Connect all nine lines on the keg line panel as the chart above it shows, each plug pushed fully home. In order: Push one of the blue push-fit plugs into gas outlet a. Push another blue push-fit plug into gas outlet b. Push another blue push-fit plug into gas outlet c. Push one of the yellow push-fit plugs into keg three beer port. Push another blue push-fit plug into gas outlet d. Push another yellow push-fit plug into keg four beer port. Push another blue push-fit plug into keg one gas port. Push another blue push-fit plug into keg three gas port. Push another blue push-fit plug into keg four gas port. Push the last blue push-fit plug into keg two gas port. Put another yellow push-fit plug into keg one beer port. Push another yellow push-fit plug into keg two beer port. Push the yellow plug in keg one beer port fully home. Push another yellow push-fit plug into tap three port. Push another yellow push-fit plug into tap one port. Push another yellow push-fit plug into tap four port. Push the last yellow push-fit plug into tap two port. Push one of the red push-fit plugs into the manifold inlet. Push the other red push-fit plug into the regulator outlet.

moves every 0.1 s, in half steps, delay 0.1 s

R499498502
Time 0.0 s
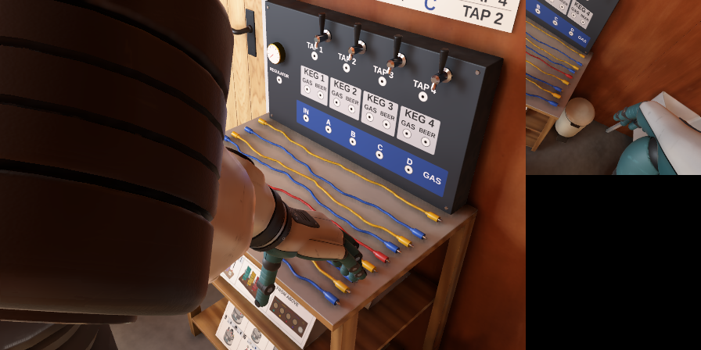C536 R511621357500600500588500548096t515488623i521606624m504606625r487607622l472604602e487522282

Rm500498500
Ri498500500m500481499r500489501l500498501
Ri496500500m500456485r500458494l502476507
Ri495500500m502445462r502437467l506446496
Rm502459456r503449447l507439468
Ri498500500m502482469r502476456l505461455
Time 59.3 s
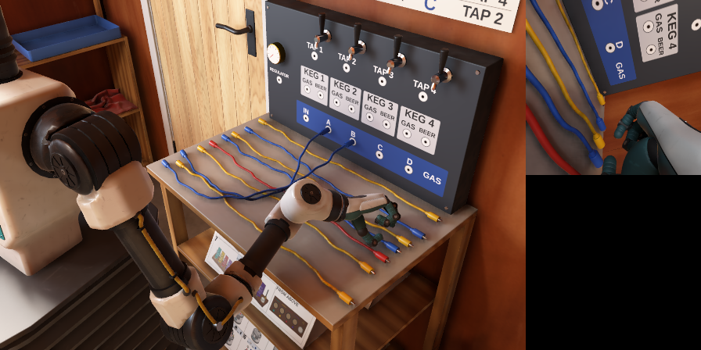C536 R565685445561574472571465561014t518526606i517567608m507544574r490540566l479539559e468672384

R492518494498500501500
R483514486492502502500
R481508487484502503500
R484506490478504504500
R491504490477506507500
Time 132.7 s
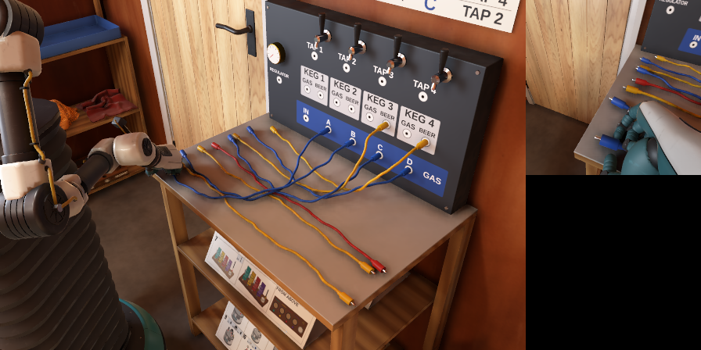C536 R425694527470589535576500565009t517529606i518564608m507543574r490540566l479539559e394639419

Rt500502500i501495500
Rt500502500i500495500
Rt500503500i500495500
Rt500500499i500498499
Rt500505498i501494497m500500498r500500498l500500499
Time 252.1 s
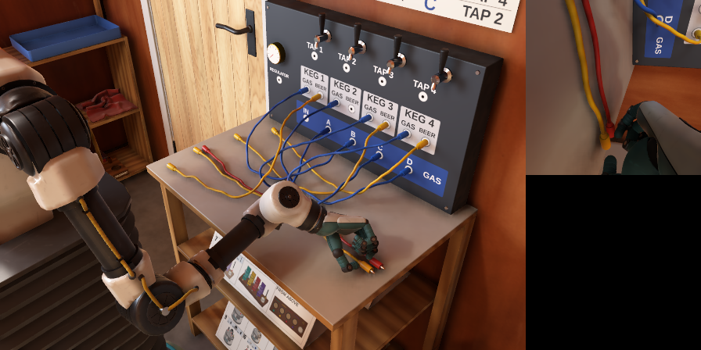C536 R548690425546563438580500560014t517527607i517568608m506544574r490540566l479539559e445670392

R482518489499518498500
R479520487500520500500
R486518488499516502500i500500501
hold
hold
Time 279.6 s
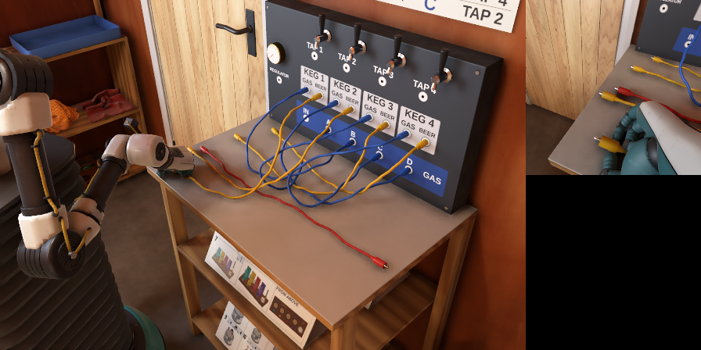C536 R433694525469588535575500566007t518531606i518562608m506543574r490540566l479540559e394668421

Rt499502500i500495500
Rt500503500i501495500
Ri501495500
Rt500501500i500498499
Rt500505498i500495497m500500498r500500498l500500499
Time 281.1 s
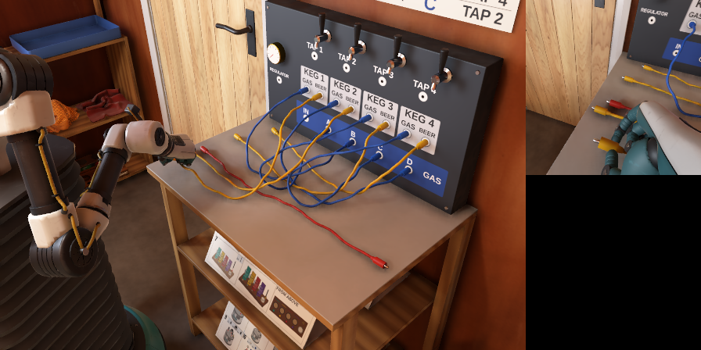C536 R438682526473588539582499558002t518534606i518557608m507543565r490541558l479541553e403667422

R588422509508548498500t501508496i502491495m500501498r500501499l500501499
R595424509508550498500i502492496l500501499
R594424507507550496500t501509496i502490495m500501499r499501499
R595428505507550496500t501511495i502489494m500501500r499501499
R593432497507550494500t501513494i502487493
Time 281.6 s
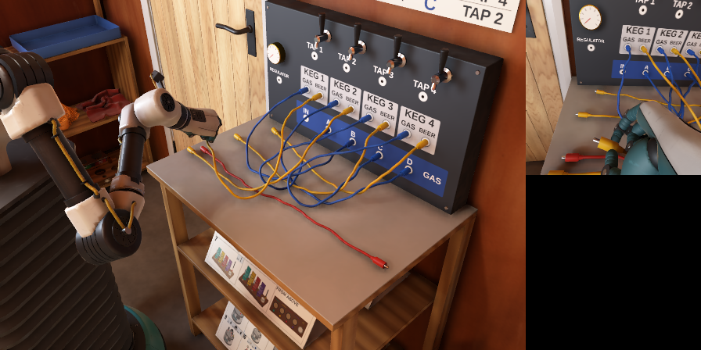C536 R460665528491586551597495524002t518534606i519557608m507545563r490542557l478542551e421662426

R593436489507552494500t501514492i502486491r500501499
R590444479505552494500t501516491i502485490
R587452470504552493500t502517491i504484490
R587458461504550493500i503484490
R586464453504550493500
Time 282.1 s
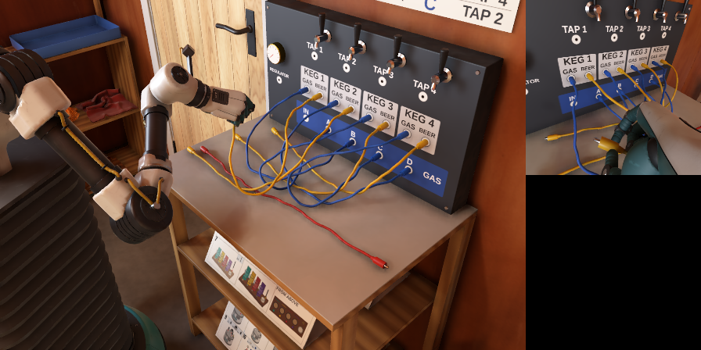C536 R486651523521582553597490477002t518534606i518557608m507545563r490543556l478542551e439654434

R587466449502550493500t502515492i503486491
R589466448502552491500t501512494i502488493
R595462448500550492500t502514493i503486492
R603460448500546492500t501516491i501485490
R612454449500540494500t503517491i500484490
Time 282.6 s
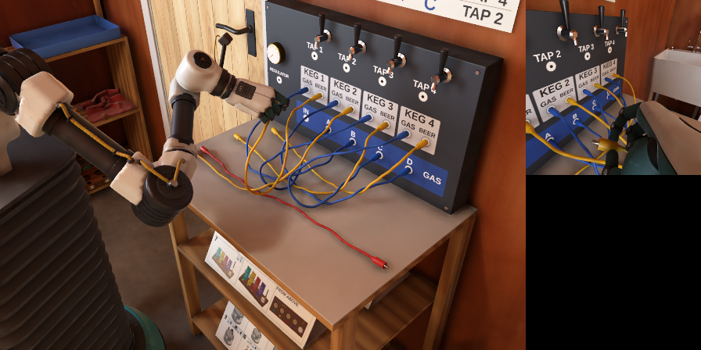C536 R511642510545580540578485440002t517534606i519557608m507545563r490543556l478542551e451642435

R618450454500532494500t502515492i502486492
R619448460499524496500t503516491i503485491
R621448466499516496500i503484490
R620452474499510496500
R612464489499506496500
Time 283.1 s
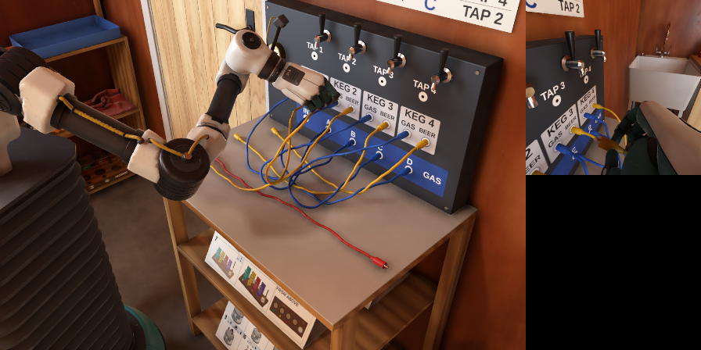C536 R539632500554578530565484426002t518534606i519557608m507545563r490543556l478542551e458634440

R594482507499504498500
R573496526
R553506536
R543510537
R530508529
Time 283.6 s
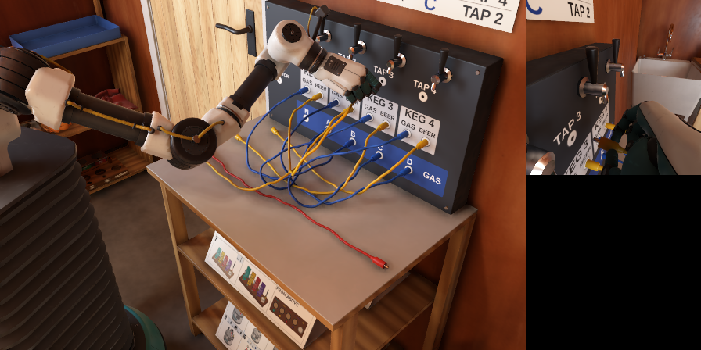C536 R560630504555578529563483424002t518534606i520557608m507545563r490543556l478542551e459633466

R512504517
Rt502515492i502486491
R496496501t501510495i501490494m500500499r500501499
Rt501507497i501493496
hold
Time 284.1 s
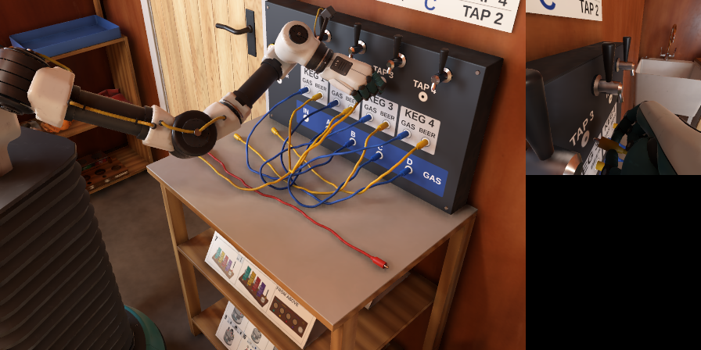C536 R562631507556578529563483424002t518534606i519557608m507545562r490543555l478542551e459632470

hold
R496496501
hold
hold
R500498500494508508500
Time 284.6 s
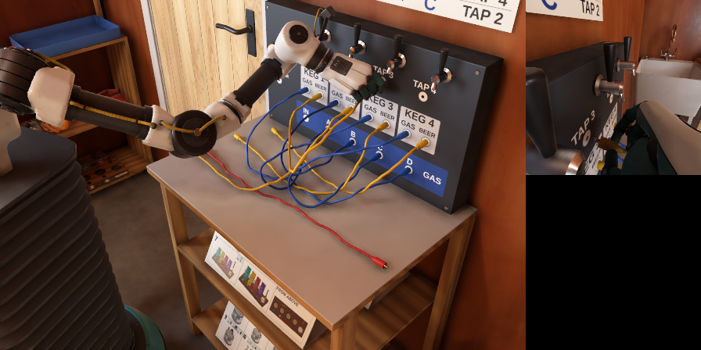C536 R562631507556578529563483424002t518534606i519557608m507545562r490543555l478542551e458632470

R503500503488514516500t501508496i501491495m500500501
R502498506488512514500
Rt501509496i501490495
R498496501
R502494501
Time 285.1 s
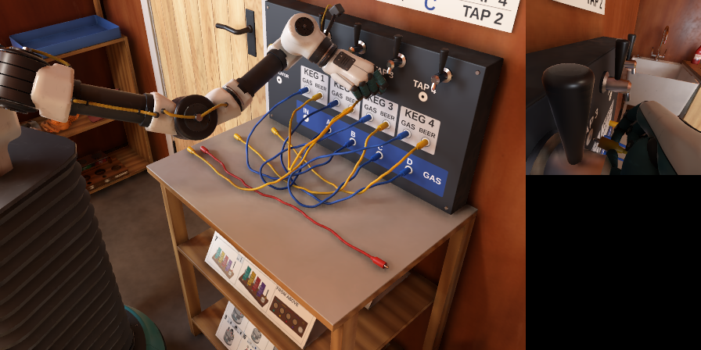C536 R563632508551584520559482421002t518534606i519557608m507545563r490543555l478542551e458628480

R506494505
R504494507
R500492506501500498500
R498490507505498494500i502489494
R498488507507498489500t502511494i503488492
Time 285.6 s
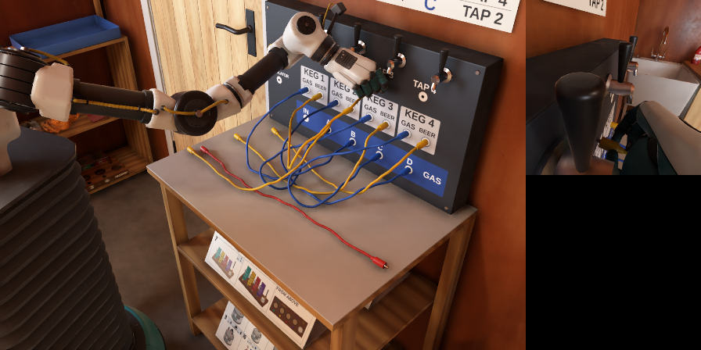C536 R564631509552583521559482421002t517534606i518557608m507545563r490543555l478542551e458626482

R497488505511498486500t502511495i503488493
R499488504515496479500t502512494
R502490506518494476500t503513493i502486491
R500488508513494481500t502516492i497483488
Rt503518491i498481487
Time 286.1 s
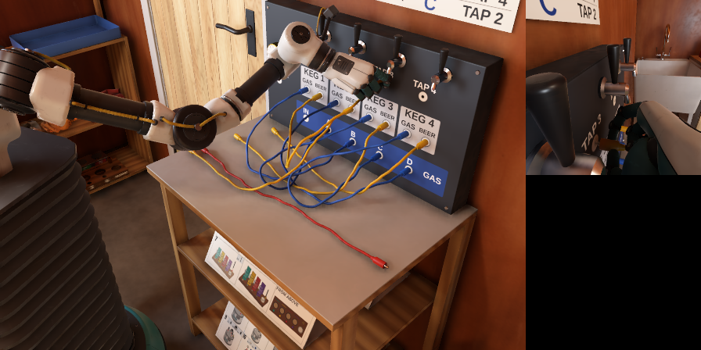C536 R565631510562573530558482421001t516535605i521558609m507545563r490543555l478542551e458631476

Rt504519489i503480485r500500501
Ri504479485
Rt505519489
hold
hold
R498490507502502499500t505524485i505475481
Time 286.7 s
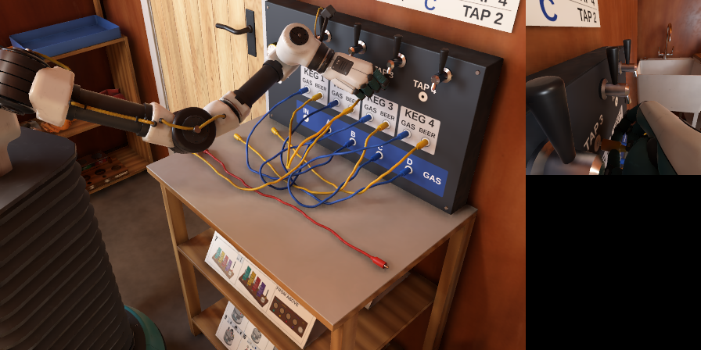C536 R565630510563571531559483421001t515535606i519558609m507545563r490543556l478542551e458632474

R497490511499506498500t506525484i506475480
R498490515492506494500t506525483i506474479
R502490514484506488500
R504490513481504485500
R504492513483502484500
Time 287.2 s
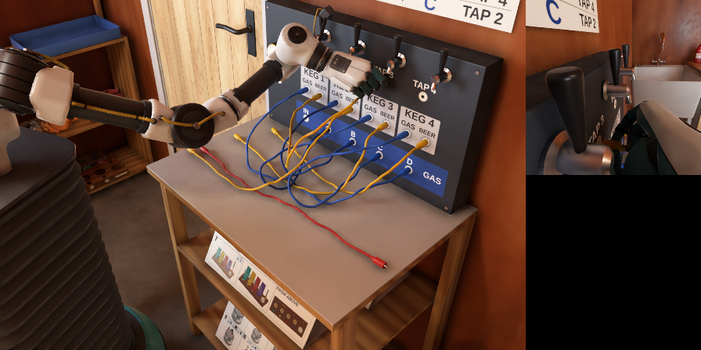C536 R566630511568570521553473420000t514536605i518558609m507545563r490543556l478542551e456632480

R503492511496500495500
R503492511510500505500
R506492513519502513500
R507492515521502513500
R508492514515502508500
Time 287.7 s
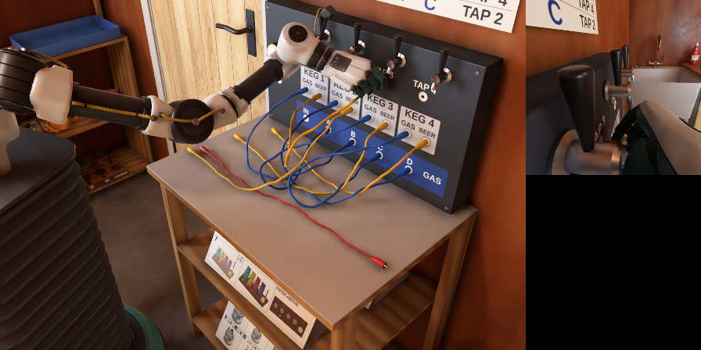C536 R566630511565572524552480417000t513536605i518558609m507545563r490543556l478542551e457629482

R508494514
hold
R503494511500500500500
hold
hold
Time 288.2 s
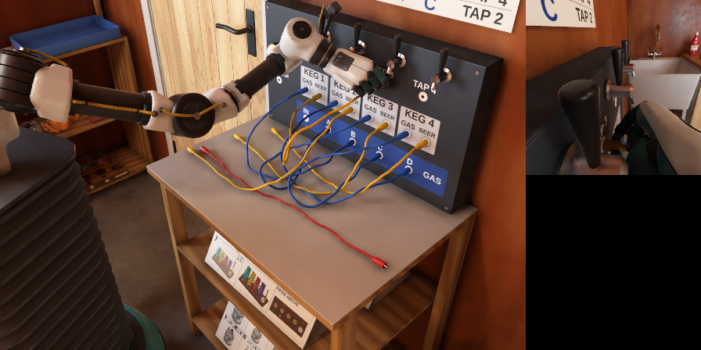C536 R566630512564573525552483416000t513537605i518558609m507545563r490543556l478542551e457628483

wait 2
R497494505501494498500
R494494500501490498500
R491494498501490498500
R489494499
hold
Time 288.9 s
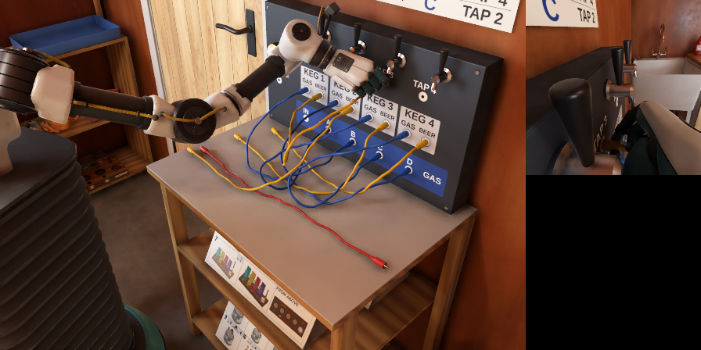C536 R566630512564572528555483418000t514536606i518558609m507545563r490543556l478542551e457630479

R490492501
hold
hold
R494492502t506522485i506476481m500500501
R495492504t504511494i503488490m500499505r500499502l501498502
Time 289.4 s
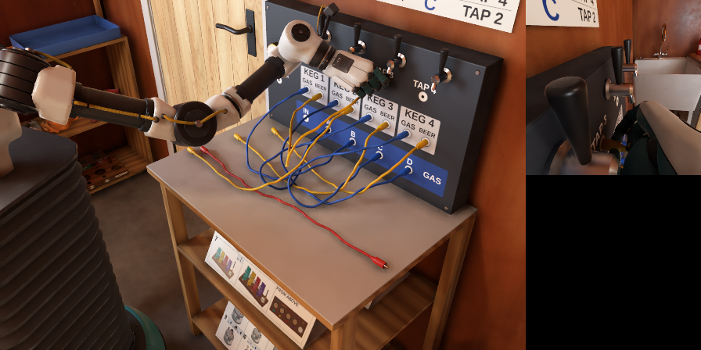C536 R566630512563572528556483419000t515536606i518558609m507545563r490543556l478542551e457631479

R495490504t502496499i500503497m500498508r500499505l500499504
R494488502t502490502i499509498m500500506r500498506l500498505
R479482487t502488503i499509499m500500506r500498506l500499505
R462484472t500492502i498507500m500500505r499499505l500500502
R445482462500498500500t500498499i499502500l500500502
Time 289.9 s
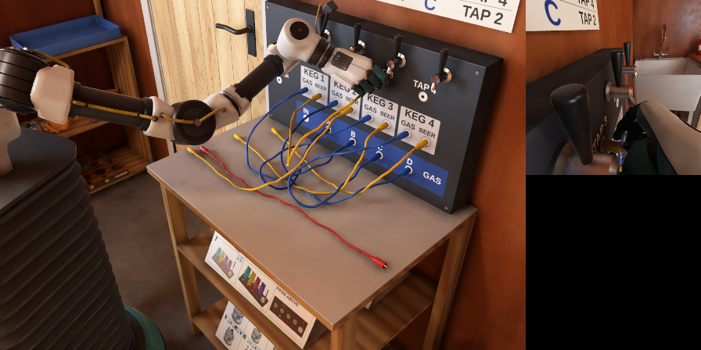C536 R564628511564572528556483419014t518526608i518567608m507544572r490541562l478539557e457632475

R430484469501494502500m500500501r500500502l501500502
R415496503499486504500i500499500r500500502l501500502
R403514544500476506500
R397526575498468507500l500500501
R400532584498466509500
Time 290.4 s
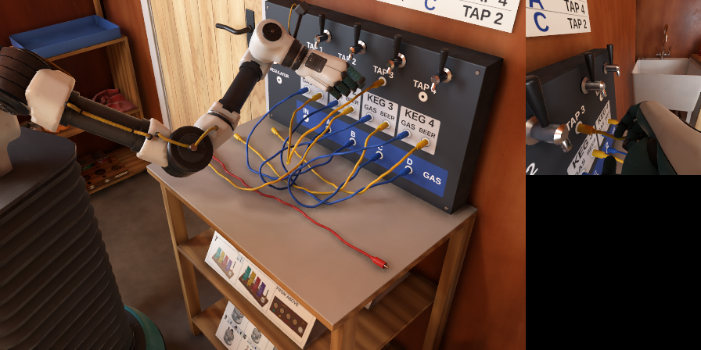C536 R545629512559573535565484426015t517526606i517568608m507544574r490541566l479540559e454641461

R401532588497466509500
R403532588497466509500
R401532588496466507500
R403532588498466507500
R403534586498464507500
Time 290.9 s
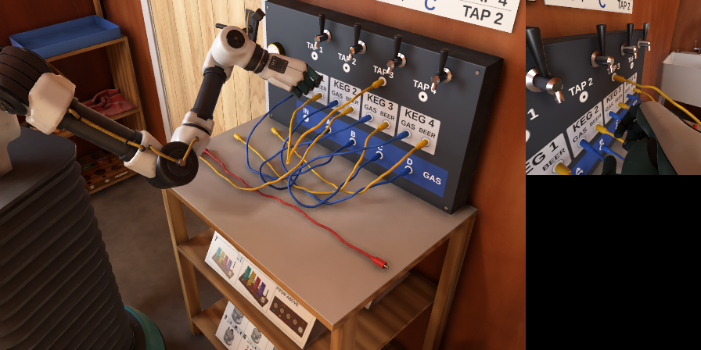C536 R520638533542578547584487447015t517526606i517568608m507544574r490541566l479539560e442653471

R402534584496464507500
R398540577494460508500
R397546569493456506500
R404554548492454507500
R409556532492452507500
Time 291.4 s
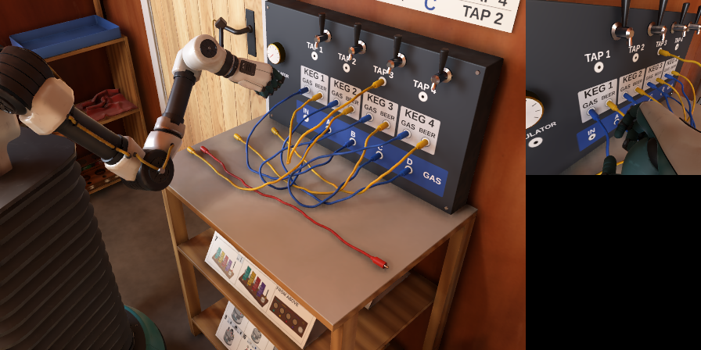C536 R495648552520582554597490479015t517526606i517568608m507544574r490541566l479539560e425663479

R415558517492452507500
R419560510492450507500
R421562501491450505500
R419562495491450505500
R416564484489452503500
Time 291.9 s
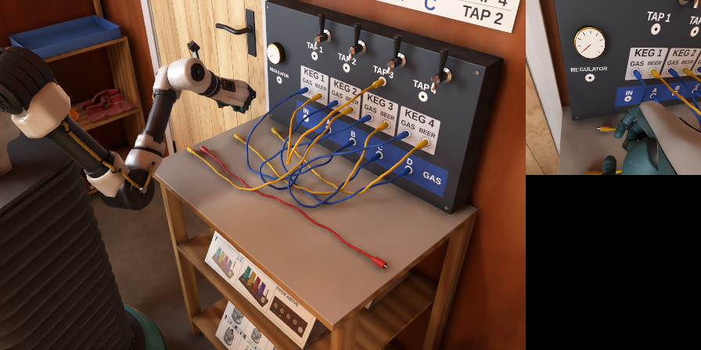C536 R476662555497586550599495516015t517526606i517568608m507544574r490541566l479539560e418668470

R412566472489454503500
R411566454490456501500
R416564442492462500500
R433550443494470500500
R449536457496478501500
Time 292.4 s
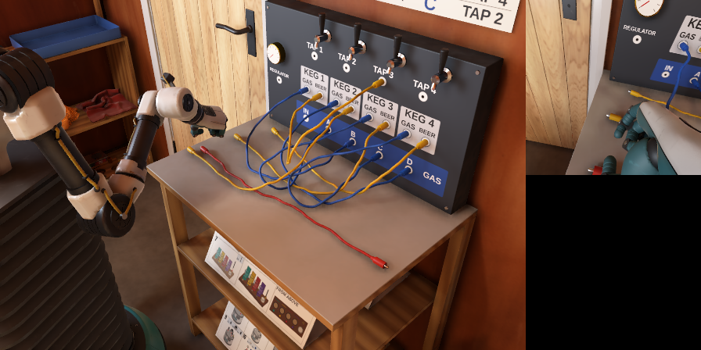C536 R455679547479590538586499551015t517526606i517568608m507544574r490541566l479539560e409672452

R472518477498488501500
R489506491
hold
hold
hold
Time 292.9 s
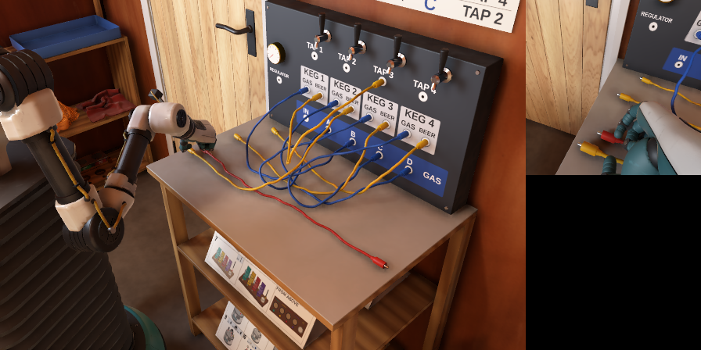C536 R449684540475591534580500560015t517526606i517568608m507544574r490541566l479539560e407672443

hold
hold
R499498502
hold
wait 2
R486514515502502501500
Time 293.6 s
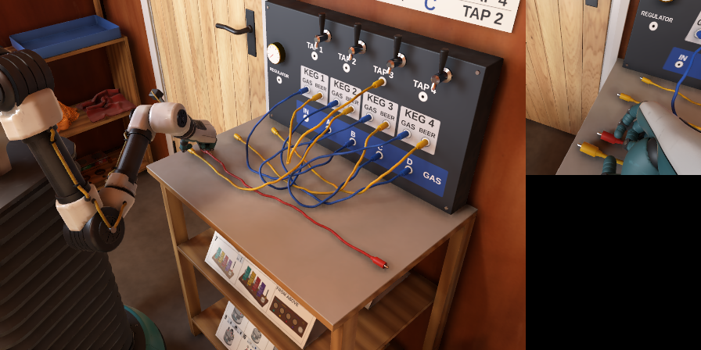C536 R449685541475591534580500560015t517526606i517568608m507544574r490541566l479539560e407672443

R475530526505502503500
R468540526506498505500
R471538513503492503500
R475532499502488501500
R479524492502488499500
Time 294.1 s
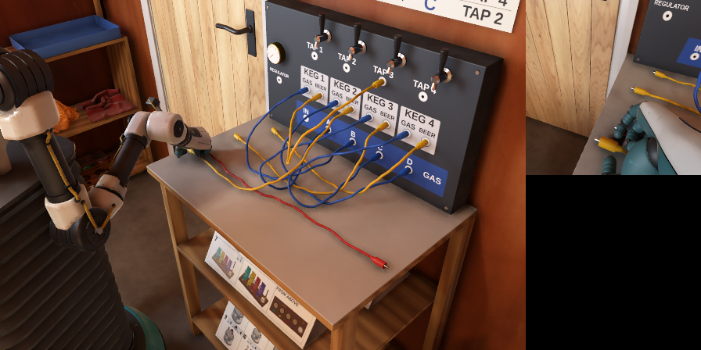C536 R443692545472589536579500562014t517526606i517568607m507544574r490541566l479539560e398674447

R485522492
R492520494
Ri499499501
R498518499
Ri499501502
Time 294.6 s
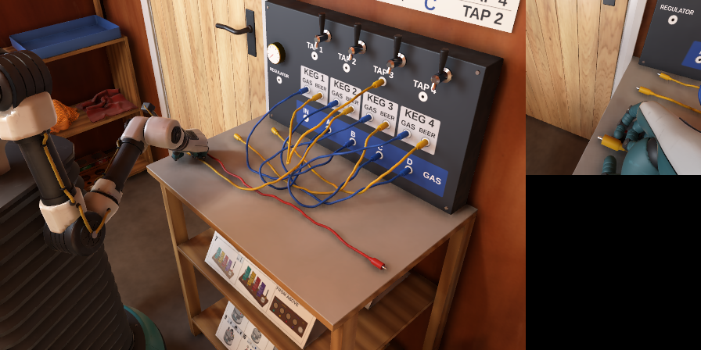C536 R441693544472589537576497565013t517526606i518566606m507544574r490541566l479539560e396674444

hold
Ri498503503
Ri498504503
Ri498505503m499500501
Ri498506503
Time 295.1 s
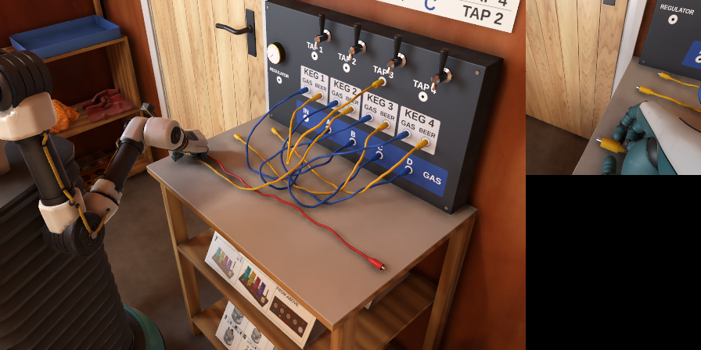C536 R441693544472589537576497565012t517526606i518563607m507543574r490541566l479539560e396674444

Ri498507503
R495516497i497508503
R489514493i498506502
R485504492i499502501
hold
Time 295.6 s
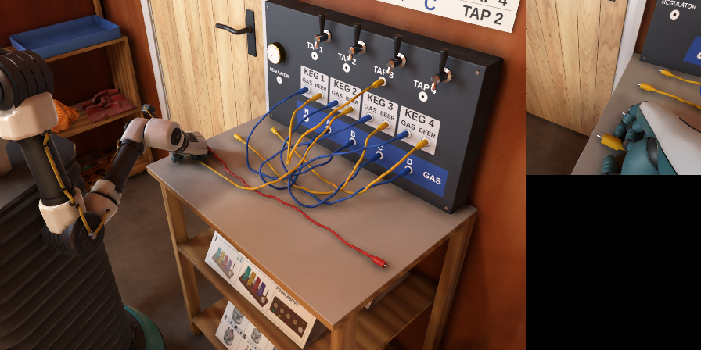C536 R440694543471589536576498565016t518526606i517571608m506543575r490541566l479539560e395674443

Ri500498500m501500500
hold
Ri500497500r501499500
Rt500502500i500497499m500500499
R498504499t500505499i501495498m500500497r500500497l500500498
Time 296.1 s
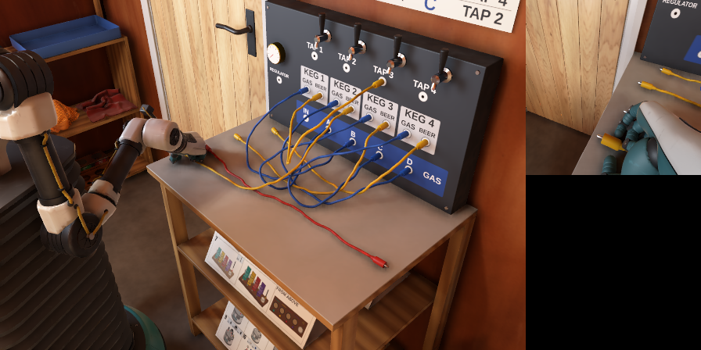C536 R439694542471589536576499565015t518526606i517569608m507543575r490540566l479539560e394674443

Rt500508498i501493497l501500497
R498502501498500501500m500500497r500500497
Rt499496502i500503502m500500502r500500502l500500502
Rt499492503l500500502
Rt498491503i499505502r500500503
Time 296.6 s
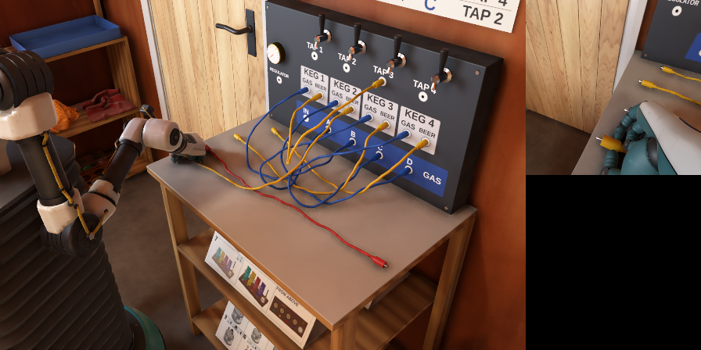C536 R439695542470589535576500565007t518532605i518564606m507543573r490540564l479539558e394674443

Rt498492502i499504501r500500503l500500501
Rt498494502
Rt499497502i500499501
R499502498t499502501i500496501r500500499
R499500496t500503500i501495500
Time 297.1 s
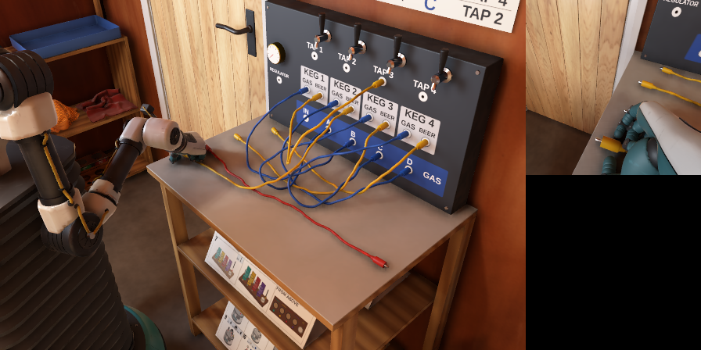C536 R439694542470589535576500565015t518526606i517567608m507543574r490540568l479539560e395674444

R499498496t500504500i501495500
Rt500504500i501495500
Ri500495500
Rt499503500i500495500
Rt499503500i500495500
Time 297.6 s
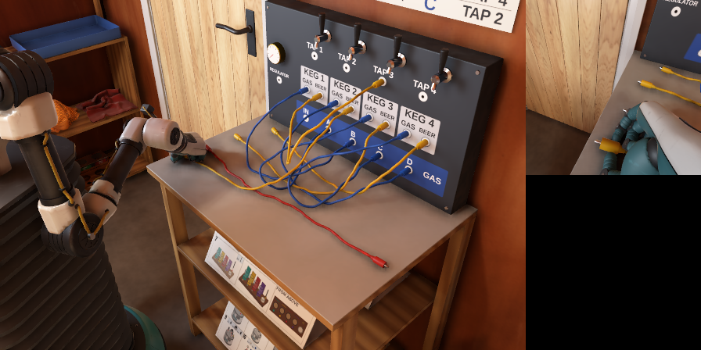C536 R439694542470589535576500565006t518531607i518560608m507543574r490540566l478539560e395674443

Rt500503500i501495500
Rt500502499i501497499
Rt500506497i501493496m500500497r500500498l500500498
Rt501509496i502491495r500500497l501500497
Rt500505498i501494497m500500497r500500497
